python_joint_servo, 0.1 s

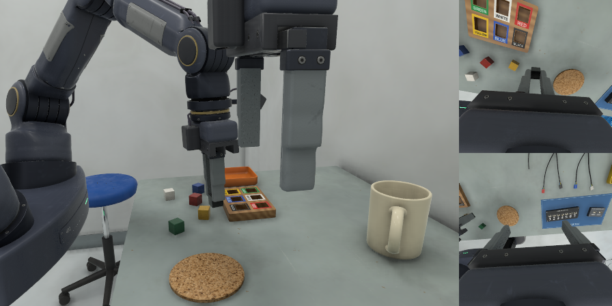R joints 0 18 -25 76 -11 79 -23, 448 -431 207, 0 0 -100, 0 -100 0, 110. L joints -47 59 -3 70 -13 63 64, 442 -175 73, 4 -4 -100, 20 -98 4, 19. Torso joints 436. Camera 369 -672 269, 19 95 -25, 98 -19 -1
right.servo_j([0.009, 0.310, -0.433, 1.333, -0.194, 1.385, -0.393])
right.gripper.move(0.110)
left.servo_j([-0.824, 1.034, -0.047, 1.217, -0.230, 1.102, 1.113])
left.gripper.move(0.019)
torso.move(0.436)

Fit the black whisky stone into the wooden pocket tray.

left.servo_j([-0.741, 0.989, -0.030, 1.261, -0.270, 1.035, 0.947])
left.gripper.move(0.000)
